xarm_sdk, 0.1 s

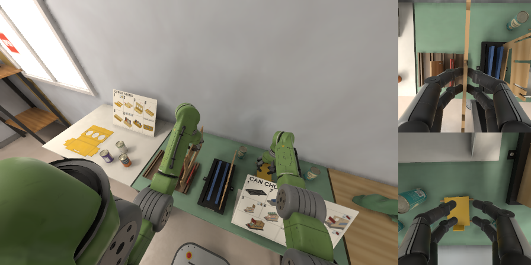R 636 -166 128, 0 -1 -100, -1 100 -1, 29, tips 18 -22 147, 18 23 147, -18 22 147, -18 -22 146. L 515 225 302, 23 4 -97, 1 -100 -4, 0, tips 18 9 145, 18 -7 146, -18 -8 146, -18 8 146. Base. Camera 109 30 875, 64 26 -73, 37 -93 0
right.set_servo_cartesian([635.8, -166.5, 128.3, -179.7, -0.2, -179.4])
right.set_gripper_position(197)
right.move_thumb(18.3, -22.5, 147.0)
right.move_index(18.4, 22.7, 147.0)
right.move_middle(-18.4, 22.2, 147.0)
right.move_ring(-18.4, -22.1, 146.4)
left.set_servo_cartesian([514.7, 225.4, 302.0, -177.5, -13.5, 0.0])
left.set_gripper_position(0)
left.move_thumb(18.4, 8.7, 145.5)
left.move_index(18.4, -7.3, 146.0)
left.move_middle(-18.4, -7.9, 145.9)
left.move_ring(-18.4, 8.1, 146.2)
base.move(0.0, 0.0, 0.0)

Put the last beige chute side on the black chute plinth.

right.set_servo_cartesian([635.8, -166.4, 128.3, -179.7, -0.2, -179.4])
right.move_thumb(18.3, -21.8, 147.2)
right.move_index(18.4, 22.8, 146.9)
right.move_middle(-18.4, 22.4, 147.0)
right.move_ring(-18.4, -22.2, 146.3)
left.set_servo_cartesian([514.6, 173.0, 278.3, -178.3, -14.3, 0.2])
left.move_thumb(18.4, -7.5, 137.3)
left.move_index(18.4, 17.6, 131.7)
left.move_middle(-18.4, 16.2, 132.4)
left.move_ring(-18.4, -17.0, 131.8)
base.move(0.1, 0.1, 0.0)
